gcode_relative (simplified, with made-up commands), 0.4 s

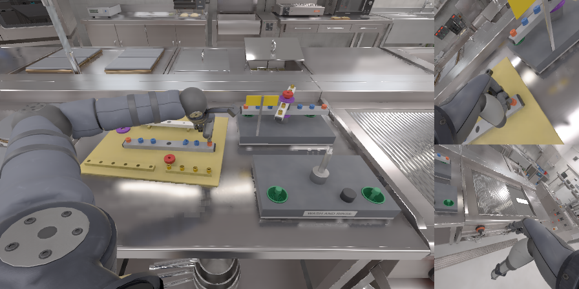R 458 -329 350, 0 0 -100, 100 0 0, 96, tips 15 -12 123, 21 106 124, 4 106 125, -13 107 122, -28 104 102. L 524 457 53, 1 0 -100, -84 -55 0, 0, tips 22 -45 81, 17 -47 124, 6 -44 75, -10 -40 66, -23 -38 59. Base. Head 41 39. Camera 114 56 500, 58 51 -64, 66 -75 0

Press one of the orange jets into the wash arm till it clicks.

T2 G91 G1 X-4.1 Y-0.6 Z-18.3 A0.2 B0.2 C-0.4 S0.0
T2 M100 (index) -0.8 -1.5 0.7
